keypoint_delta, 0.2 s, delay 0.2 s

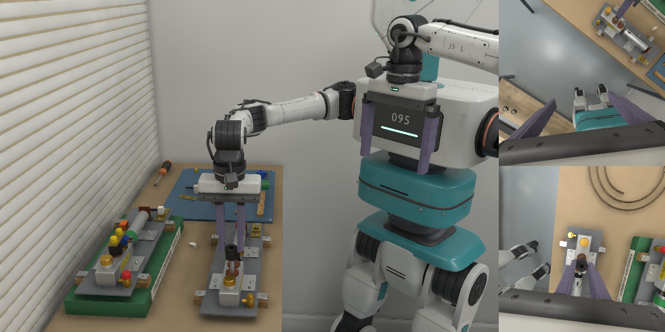R -42 538 869, 0 100 0, -100 0 7, 28. L 303 340 891, 0 100 0, -65 0 76, 128. Base. Camera 664, 0 37 93, 100 0 0

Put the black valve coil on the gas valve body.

R500509500472501501528501497 L500500500 B500500500
